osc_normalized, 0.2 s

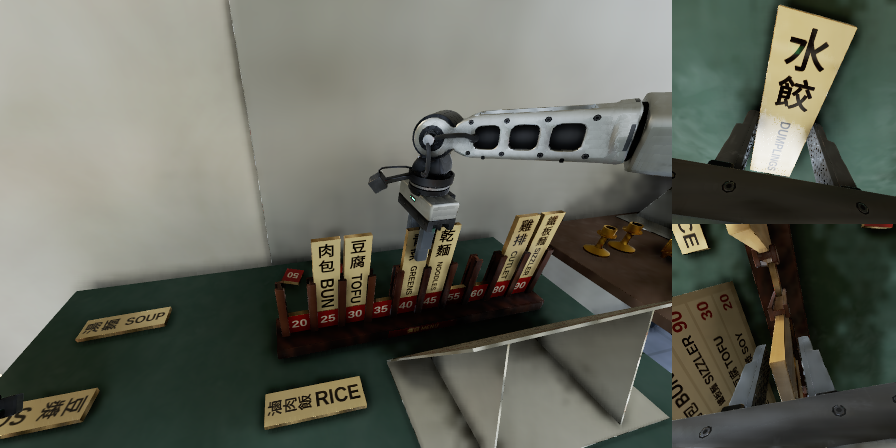R 484 -251 206, 1 0 -100, 100 -1 1, 30. L 269 343 16, -21 1 -98, -4 -100 0, 49. Base. Camera 128 -19 498, 84 -18 -51, -21 -98 0

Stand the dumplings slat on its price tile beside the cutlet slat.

[0.000, 0.000, 0.000, 0.000, 0.000, 0.000, 0.46, 0.000, 0.000, 0.000, 0.000, 0.000, 0.000, 0.34, 0.000, 0.000, 0.000]
